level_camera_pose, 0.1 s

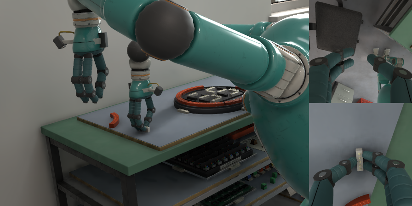R -74 428 1262, -4 100 -6, -61 -7 -79, 8, tips 0 -14 145, 12 11 147, -12 11 147. L -153 224 903, -2 100 -5, 35 5 94, 24, tips 0 21 145, 12 -20 146, -12 -20 146. Base. Camera 463, -2 27 96, 100 9 0
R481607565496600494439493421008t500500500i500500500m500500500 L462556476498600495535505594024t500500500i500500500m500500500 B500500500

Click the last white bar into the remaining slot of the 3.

R481607565496600494439493421000t500516493i500489495m500490495 L462556476498600495535505594023
